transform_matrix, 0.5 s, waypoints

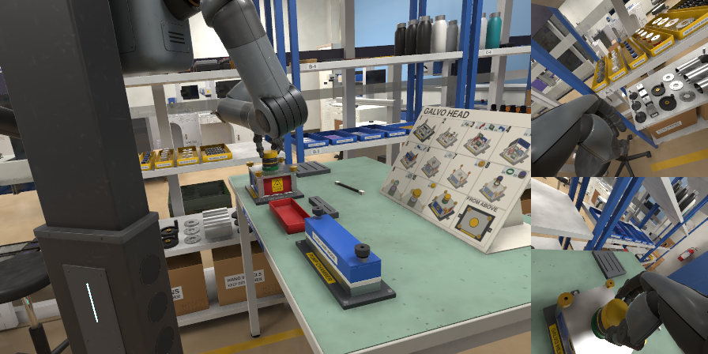R 465 -184 150, 0 0 -100, 88 -48 0, 46, tips 17 15 124, 26 77 125, 6 78 124, -14 43 56. L 301 375 88, 0 -1 -100, -71 -70 1, 12, tips 16 -32 123, 25 -61 124, 6 -61 125, -13 -40 67. Base. Camera -589 -522 377, 91 31 -28, 30 -95 -8
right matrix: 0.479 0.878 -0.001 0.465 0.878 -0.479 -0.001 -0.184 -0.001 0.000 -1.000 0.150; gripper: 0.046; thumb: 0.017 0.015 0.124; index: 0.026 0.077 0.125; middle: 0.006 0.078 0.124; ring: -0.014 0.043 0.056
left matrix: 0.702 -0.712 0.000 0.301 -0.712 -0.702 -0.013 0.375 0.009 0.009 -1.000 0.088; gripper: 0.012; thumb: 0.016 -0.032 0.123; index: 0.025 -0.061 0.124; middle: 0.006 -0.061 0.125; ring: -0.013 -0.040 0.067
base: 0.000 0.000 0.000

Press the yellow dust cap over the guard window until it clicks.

right matrix: 0.479 0.878 -0.001 0.466 0.878 -0.479 -0.001 -0.189 -0.002 0.000 -1.000 0.150; gripper: 0.032; thumb: 0.024 0.062 0.106; index: 0.024 0.053 0.119; middle: 0.006 0.054 0.116; ring: -0.013 0.043 0.056
left middle: 0.006 -0.061 0.124
